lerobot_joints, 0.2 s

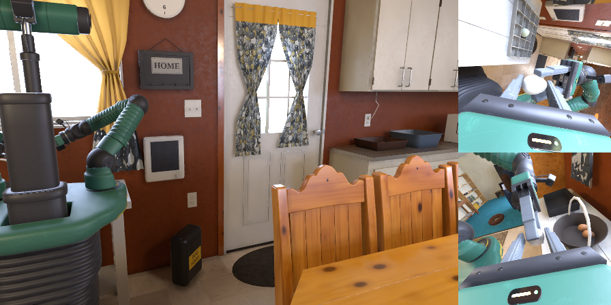R joints 58 47 86 124 32 36 85, 371 92 1016, -10 91 -39, 99 6 -10, 48. L joints 63 14 44 124 49 78 -43, 371 98 1006, 0 -88 -47, 1 -47 88, 54. Torso joints 522. Base. Camera -1234 -184 1307, 90 -39 -20, -40 -92 0
{"right_j1.pos": 58.0, "right_j2.pos": 46.5, "right_j3.pos": 86.0, "right_j4.pos": 124.3, "right_j5.pos": 31.5, "right_j6.pos": 36.2, "right_j7.pos": 84.7, "right_grip.pos": 44, "left_j1.pos": 63.1, "left_j2.pos": 13.7, "left_j3.pos": 44.1, "left_j4.pos": 124.1, "left_j5.pos": 49.3, "left_j6.pos": 78.3, "left_j7.pos": -42.9, "left_grip.pos": 49, "t1.pos": 521.8, "forward.pos": 0.0, "left.pos": 0.0, "turn_left.pos": 0.0}

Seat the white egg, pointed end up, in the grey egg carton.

{"right_j1.pos": 57.7, "right_j2.pos": 46.6, "right_j3.pos": 85.9, "right_j4.pos": 124.2, "right_j5.pos": 31.5, "right_j6.pos": 36.2, "right_j7.pos": 84.7, "right_grip.pos": 40, "left_j1.pos": 63.1, "left_j2.pos": 13.7, "left_j3.pos": 44.1, "left_j4.pos": 124.1, "left_j5.pos": 49.3, "left_j6.pos": 78.3, "left_j7.pos": -42.9, "left_grip.pos": 46, "t1.pos": 521.8, "forward.pos": 0.0, "left.pos": 0.2, "turn_left.pos": 0.0}
